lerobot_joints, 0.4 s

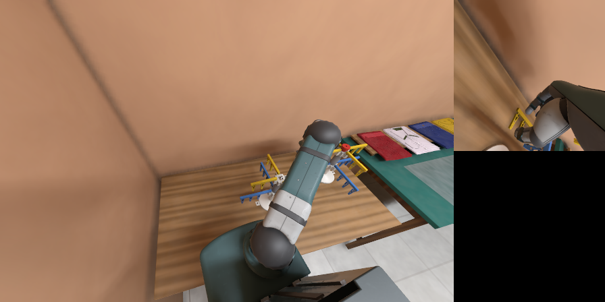R joints 54 57 77 10 -49, 457 -569 139, -28 -38 -88, 94 -28 -18, 18, tips 15 24 124, 15 69 125, 6 44 74. Torso joints 650. Base. Head -20 48. Camera 14 146 881, 63 -23 -74, -34 -94 0
{"j1.pos": 53.8, "j2.pos": 56.6, "j3.pos": 77.5, "j4.pos": 10.2, "j5.pos": -48.7, "grip.pos": 18, "thumb_x.pos": 15.4, "thumb_y.pos": 24.0, "thumb_z.pos": 124.1, "index_x.pos": 15.4, "index_y.pos": 69.1, "index_z.pos": 125.3, "middle_x.pos": 6.4, "middle_y.pos": 44.0, "middle_z.pos": 74.2, "t1.pos": 650.0, "forward.pos": 0.0, "left.pos": 0.0, "turn_left.pos": 0.0, "pan.pos": -20.1, "tilt.pos": 47.5}

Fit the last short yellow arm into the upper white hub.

{"j1.pos": 53.1, "j2.pos": 70.5, "j3.pos": 72.4, "j4.pos": -16.0, "j5.pos": -58.9, "grip.pos": 18, "thumb_x.pos": 15.7, "thumb_y.pos": 24.1, "thumb_z.pos": 124.1, "index_x.pos": 15.3, "index_y.pos": 69.2, "index_z.pos": 125.2, "middle_x.pos": 6.3, "middle_y.pos": 44.0, "middle_z.pos": 74.3, "t1.pos": 650.0, "forward.pos": 0.0, "left.pos": 0.0, "turn_left.pos": 0.0, "pan.pos": -20.0, "tilt.pos": 47.5}
